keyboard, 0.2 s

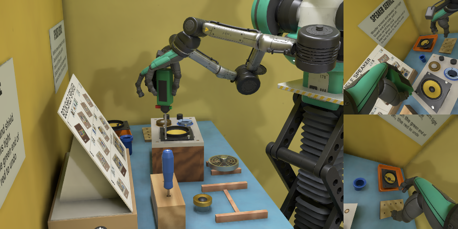R -90 397 1545, -1 100 0, -91 0 41, 60, tips 15 9 124, 24 84 125, 6 84 125, -10 40 66, -21 39 60. L -25 303 1219, 0 100 3, 93 2 -37, 35, tips 17 -21 124, 21 -72 126, 4 -71 125, -13 -67 121, -28 -66 109. Base. Camera 593, 0 30 96, 100 2 0

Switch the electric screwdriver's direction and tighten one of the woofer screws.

L> x15
